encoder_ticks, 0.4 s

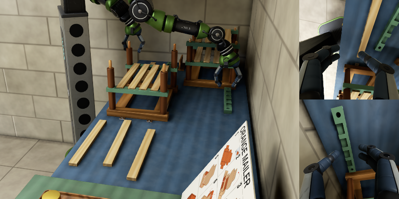R joints 23 6 72 -14 -40 -160, 511 -422 100, -1 0 -100, -81 59 1, 44, tips 0 -31 145, 12 30 147, -12 30 146. L joints -68 -36 116 -34 -54 -122, 199 60 153, 0 0 -100, 91 -41 0, 43, tips 0 31 145, 12 -30 146, -12 -30 146. Torso joints 816. Base. Camera -268 -1667 688, 28 86 -43, 95 -31 0
2309,2121,2868,1894,1588,228,44,0,-31,145,12,30,147,-12,30,146,1271,1643,3366,1665,1428,658,43,0,31,145,12,-30,146,-12,-30,146,816,0,0,2048

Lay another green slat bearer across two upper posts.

2295,2176,2723,1931,1691,172,44,0,-30,145,12,30,147,-12,29,147,1269,1643,3366,1664,1428,659,43,0,31,145,12,-29,146,-12,-30,146,816,0,0,2048
